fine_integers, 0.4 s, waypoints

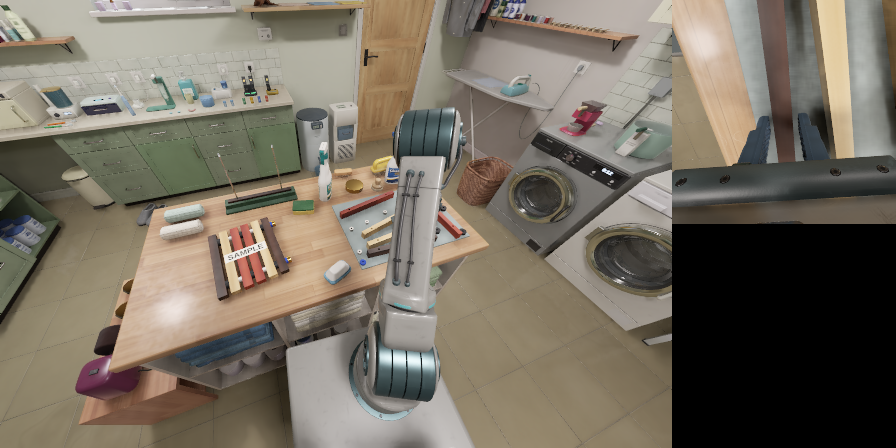R 441 -272 35, 0 0 -100, 100 3 0, 30. Base. Head -14 48. Camera 0 131 725, 65 -16 -74, -24 -97 0
44143,-27195,3492,21879,22536,-20,2984,0,0,0,-2452,8382

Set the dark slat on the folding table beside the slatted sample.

44138,-27193,3482,21827,22482,48,884,-3,0,4,-2455,8381
